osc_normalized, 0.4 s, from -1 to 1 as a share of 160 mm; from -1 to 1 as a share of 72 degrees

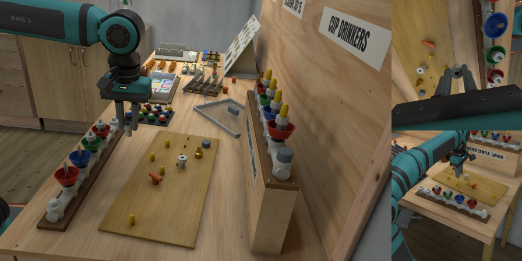R 541 23 140, 0 1 -100, -100 1 0, 23. Camera 729 -625 496, -3 88 -48, 100 6 6

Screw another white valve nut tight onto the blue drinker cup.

[-0.379, -0.223, 0.060, 0.001, -0.004, 0.582, 0.64]
